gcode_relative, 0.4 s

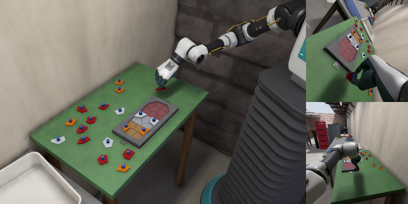R 424 -430 934, 19 -29 -94, 86 51 2, 2, tips 15 34 124, 16 58 126, 7 44 67, -10 41 60, -22 40 55. Base. Camera 902 539 1726, -31 -70 -64, -92 38 3

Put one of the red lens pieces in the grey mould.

G91 G1 X4.0 Y19.8 Z-0.1 A0.0 B-0.2 C16.2 S0.0
